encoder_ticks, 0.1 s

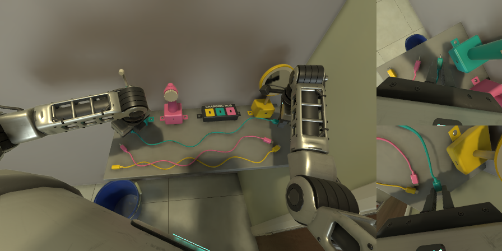R joints 41 -9 -4 67 -14 -100 94, 569 -160 63, 16 -13 -98, 99 3 16, 15. L joints 26 57 -49 120 33 -104 122, 358 339 51, 13 42 -90, 96 -29 0, 12. Torso joints 489. Base. Camera 110 26 514, 57 21 -79, 35 -94 0
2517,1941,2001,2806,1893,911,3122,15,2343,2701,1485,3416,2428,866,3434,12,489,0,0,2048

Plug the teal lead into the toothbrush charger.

2471,1924,2036,2904,1949,898,3112,0,2330,2751,1478,3464,2424,920,3360,0,488,0,0,2048
